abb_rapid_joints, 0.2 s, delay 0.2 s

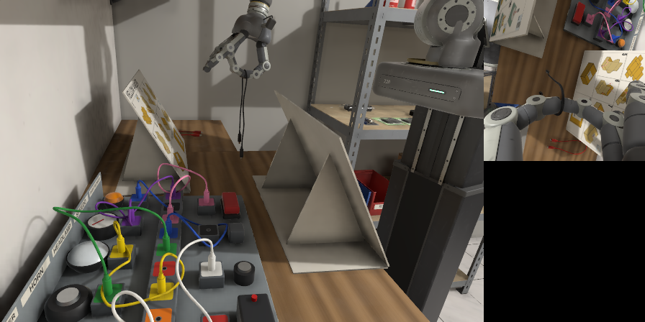R joints 43 22 -18 116 22 58 -99, 394 -351 1146, 30 18 -94, 95 -6 29, 0, tips 0 -16 158, 30 109 170, 0 2 160, -30 97 175. Torso joints 937. Base. Camera 813 504 1267, -42 -82 -38, -90 43 6
MoveAbsJ [42.7,22.4,-17.8,116.0,21.7,57.7,-99.1], vmax, fine, tool0;
g_MoveTo 0.0;
Set_thumb [0.0,-16.2,157.6];
Set_index [30.3,108.7,169.8];
Set_middle [0.0,2.4,159.9];
Set_ring [-30.3,97.0,174.9];
Set_torso [937.2];
Set_base [0.0,0.0,0.0];

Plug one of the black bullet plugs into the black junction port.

MoveAbsJ [42.7,23.3,-17.8,116.2,22.9,56.6,-99.9], vmax, fine, tool0;
g_MoveTo 0.2;
Set_thumb [0.0,-12.6,155.9];
Set_index [30.3,109.1,169.5];
Set_middle [0.0,-3.2,156.3];
Set_ring [-30.3,97.4,174.7];
Set_torso [980.2];
